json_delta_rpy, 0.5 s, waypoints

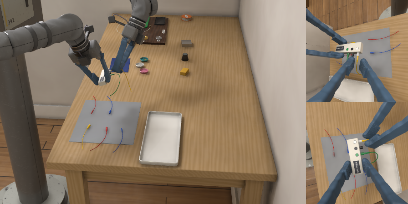R 501 -91 983, 20 39 -90, 91 26 31, 26. L 527 -17 992, -23 -51 -83, -9 86 -50, 13. Camera 1165 -1257 1722, -31 79 -53, 93 37 0

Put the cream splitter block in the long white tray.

{"right": {"position": {"x": 9.9, "y": 1.6, "z": -4.1}, "rotation": {"roll": 0.3, "pitch": 1.7, "yaw": -7.2}, "grip": 0.00}, "left": {"position": {"x": -48.1, "y": 65.5, "z": 28.0}, "rotation": {"roll": 0.1, "pitch": 0.0, "yaw": 0.1}, "grip": 0.53}}
